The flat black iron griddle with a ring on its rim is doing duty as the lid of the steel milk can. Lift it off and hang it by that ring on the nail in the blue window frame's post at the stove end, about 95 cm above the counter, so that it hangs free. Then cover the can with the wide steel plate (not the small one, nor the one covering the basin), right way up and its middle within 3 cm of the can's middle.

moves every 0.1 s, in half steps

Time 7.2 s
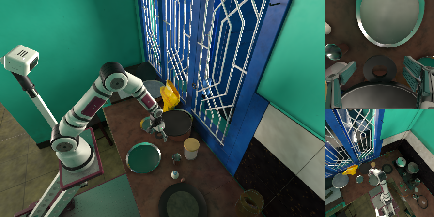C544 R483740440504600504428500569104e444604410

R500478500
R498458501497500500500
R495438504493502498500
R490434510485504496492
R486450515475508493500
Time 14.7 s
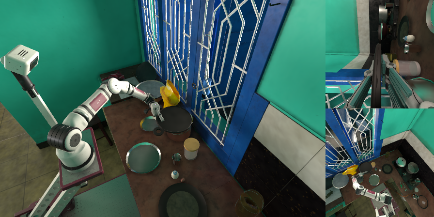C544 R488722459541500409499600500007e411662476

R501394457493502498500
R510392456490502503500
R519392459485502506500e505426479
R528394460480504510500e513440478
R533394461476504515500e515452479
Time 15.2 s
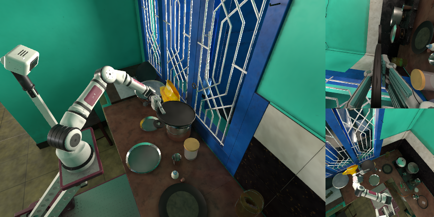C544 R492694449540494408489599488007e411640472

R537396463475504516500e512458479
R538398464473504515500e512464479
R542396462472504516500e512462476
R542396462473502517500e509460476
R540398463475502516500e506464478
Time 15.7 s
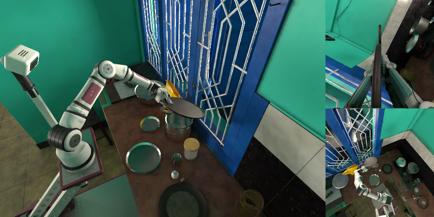C544 R503668439540480410468588466007e414628465

R541398465473502515500
R541398465473504515500
R544398465473504517500
R546396464473502517500
R545398467475502516500
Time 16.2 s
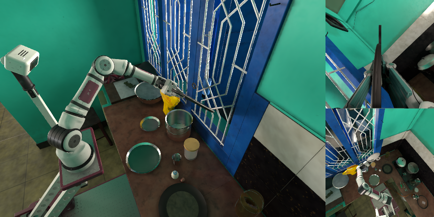C544 R515642430543468416450569448007e416618458

R546398468475502516500
R549398469473502517500
R549398469472502516500
R549400469472502516500
R549398469473502517500
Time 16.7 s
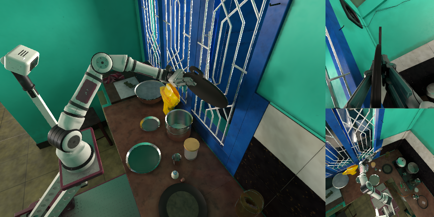C544 R528616422548458423436543436007e419610450

R552400472473502517500
R554398473473502517500
R554400473473502517500
R553402474475500516500
R553402474473500517500
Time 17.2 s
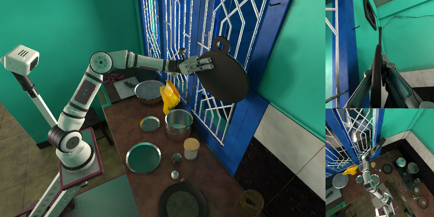C544 R543591414556452433429514431007e424605441

R553402474473502517500
R551402475473502517500
R548410477475500516500
R541420482478500514500
R532438486482500509500
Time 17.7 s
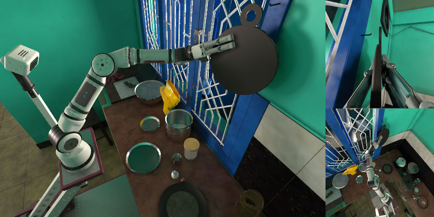C544 R556568408564450442427485433007e430603432

R521458492488500504500
R510476497493500500500
hold
hold
hold
hold
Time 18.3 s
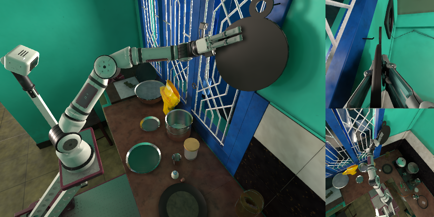C544 R559564407565449444428480434007e433603430

hold
R494490499
hold
R496490501496500498500
R499490498
hold
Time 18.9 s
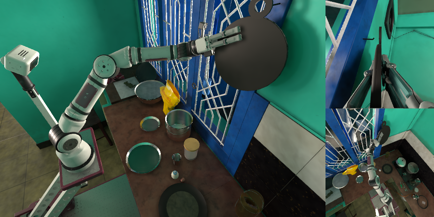C544 R559563407566450444428480434007e432603430

hold
R508490497
R518490497
R528490502
R532490509
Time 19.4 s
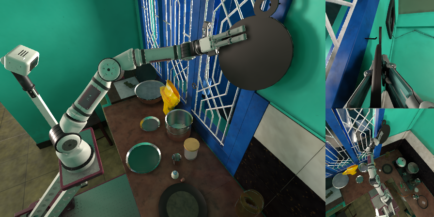C544 R564563407566450443428480434007e437606428

R529494513
R527496513
R518504507
R507512502
R499514498
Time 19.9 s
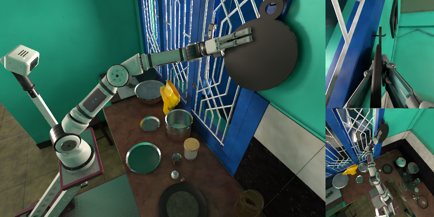C544 R569567410566450444428480434007e444614427

R496512498
R496504498496500498500
hold
R499500506
hold
R499504506497498502540
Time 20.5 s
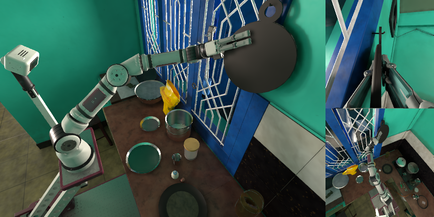C544 R569568409565449443427481434007e444614428

R498504507497498502540
R500502503496500501540
R502502496497500500539
hold
hold
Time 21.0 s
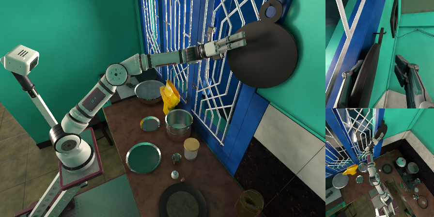C544 R569569410566449445428479434070e443613428

hold
hold
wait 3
R500498497
hold
hold
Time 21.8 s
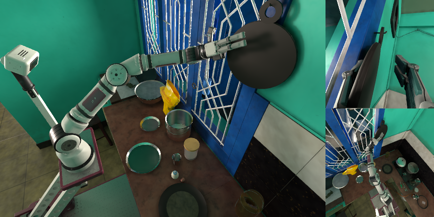C544 R569569410566449445428479434070e443613428

hold
R490496510
R481494524
R469492545
R458494561
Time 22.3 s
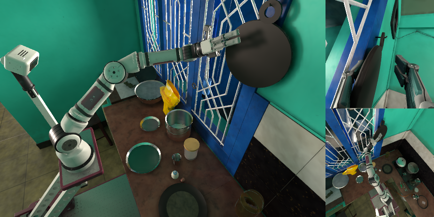C544 R565569417566449445428479434070e440612431

R444498573503502500500
R434504568506504498497
R426526534516508495500
R419548498525512494500
R418562473528516492500
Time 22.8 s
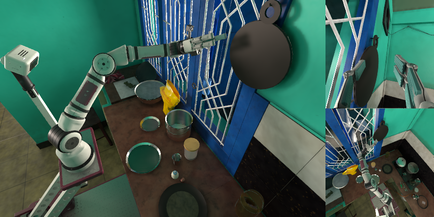C544 R546576427561455435424490436067e426606440

R420568465533516491497
R424572464533516491500
R424572467533518491500
R426576470533518491500
R428578473531516492496e478482494
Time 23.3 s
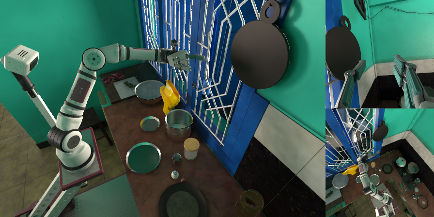C544 R525597419547472417416514448062e415601443

R429578475531516492500e477482492
R429582478531516492500
R431582481530516493500
R433588482531516492497
R432586485531516492500
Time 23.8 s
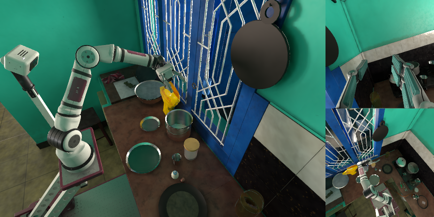C544 R507620415535493407412532465057e409597442

R435586488530516493500
R437586492530516493500
R438590493531516492497
R438592496531516492500
R440590499530514493500
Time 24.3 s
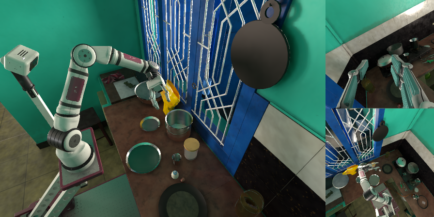C544 R490645414523517404412545487054e405595441

R442590503530514493500
R444592504530516493496
R446592507530516493500
R445592510530514493500
R447590512530514493500e492502506
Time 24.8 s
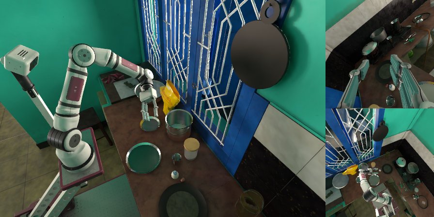C544 R475671416513540409415552511050e403594442

R449592515530514493497
R451590518530514493500
R451590518530514493500
R452594523531514492500
R455592523531514492496
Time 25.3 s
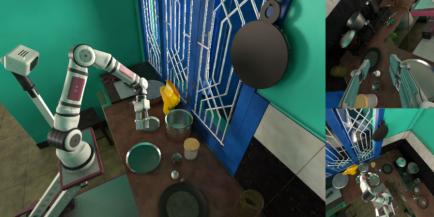C544 R463694422506560420421552533047e402596444

R457590526531514492500
R458592528532514494500
R459594532534514492500
R462592533534516492497
R463590534534516492500
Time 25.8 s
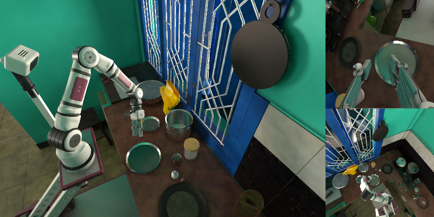C544 R451723431502582443432543560040e405599447

R467588536533514491500
R468586538533516491500
R471584538534516492496
R476580538534514492500
R478576538534514492500
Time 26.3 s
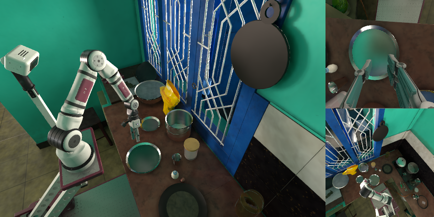C544 R443747442503595469446528579036e410606452

R480568534531514492500
R484558529527512493500
R489540523521508495500
R492524513513504498497
R495510506507502500500
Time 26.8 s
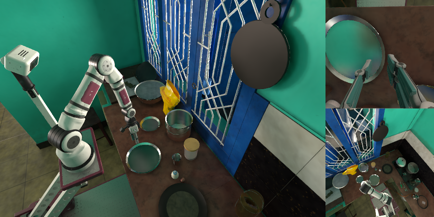C544 R440759448506599487454515587034e418613453

hold
hold
hold
hold
R502510499
R502524499500500500495
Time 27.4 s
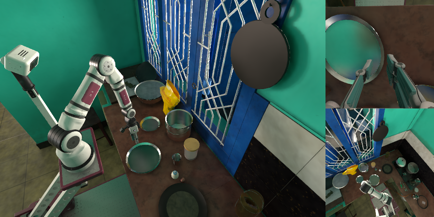C544 R440761449506599488454514588033e420614453

R502538499500498500500
R500544500
R502544499
R502534499
R500528500
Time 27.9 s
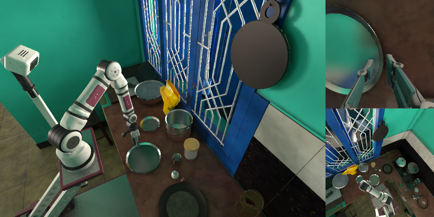C544 R441772449506599487453514587028e424625458

R499522498
R499512498
R500512497500500500472
hold
R502510493
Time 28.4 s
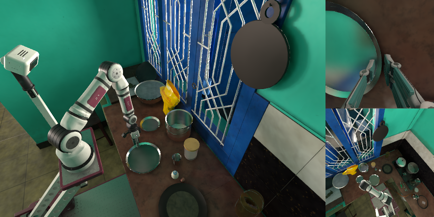C544 R440774449506599489453513587013e426626458

hold
hold
hold
hold
hold
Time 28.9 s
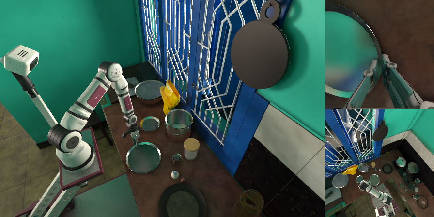C544 R441774449507599488453514587009e424626459

R501508494496500498500
R499506496491500494500
R500504497484498492500
R499500498477498489500
R499494498472500486500
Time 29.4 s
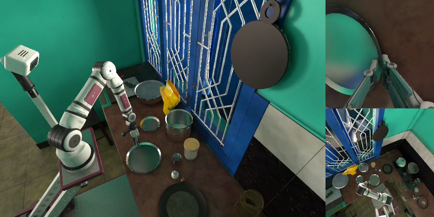C544 R441774449512596476454527585008e411630468

R498488501470500482500
R500480503469498481500
R498474504466498480500
R500462503467498482500
R500448503470498482500
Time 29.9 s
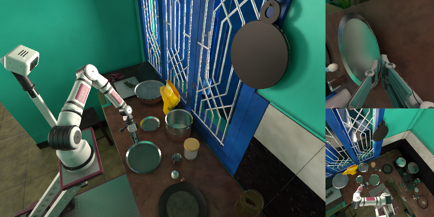C544 R440769450527581448461558571004e380643480

R501422502477494485500
R505398504485488489500
R506390505491480494500
R509394506495472496500e441432467
R512408506495468496500
